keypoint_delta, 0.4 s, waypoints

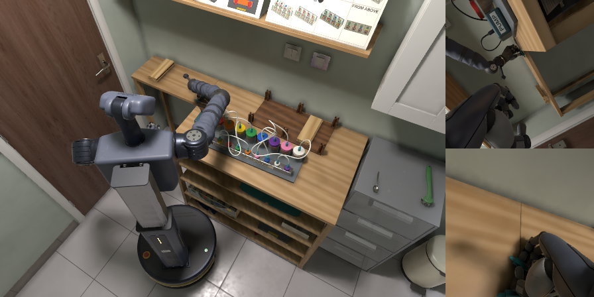R -162 1348 1363, -18 98 8, 76 9 64, 3, tips 18 34 105, 18 60 107, 7 43 71, -10 40 63, -21 40 57. L -448 1239 1039, -56 16 82, -83 0 -56, 15, tips 17 -26 106, 17 -68 108, 7 -44 74, -10 -40 66, -21 -39 59. Base. Camera 2204, -2 81 58, 100 3 0

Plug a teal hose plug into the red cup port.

R502500498495500496503501503t500496500i500503500m500500500r500500500l500500500 L500500500497500497504500502t500500500i500500500m500500500r500500500l500500500 B500500500
